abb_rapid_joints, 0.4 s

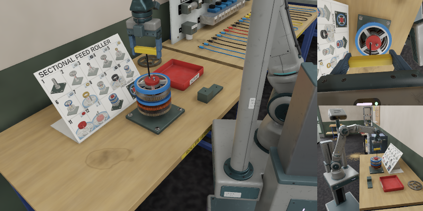R joints -69 16 3 86 -1 78 89, 221 464 283, -1 -1 -100, -30 -95 1, 89. Torso joints 459. Base. Camera -630 281 682, 79 15 -59, 13 -99 -7
MoveAbsJ [-68.7,16.3,2.7,86.0,-0.6,78.1,88.8], vmax, fine, tool0;
g_MoveTo 89.1;
Set_torso [459.1];
Set_base [0.0,0.0,0.0];

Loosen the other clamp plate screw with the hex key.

MoveAbsJ [-62.6,16.5,10.8,86.3,-2.9,77.7,39.2], vmax, fine, tool0;
g_MoveTo 79.2;
Set_base [-0.1,0.0,0.0];
